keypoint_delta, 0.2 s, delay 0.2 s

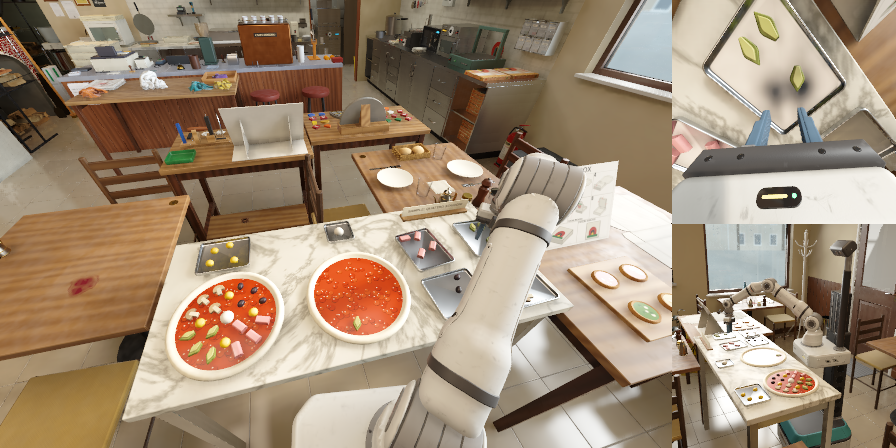R 511 626 615, 1 100 0, 88 -1 -48, 38. Base. Camera 1535, 0 67 74, 100 0 0

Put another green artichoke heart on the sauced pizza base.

R542511527502499503499499498 B500500500
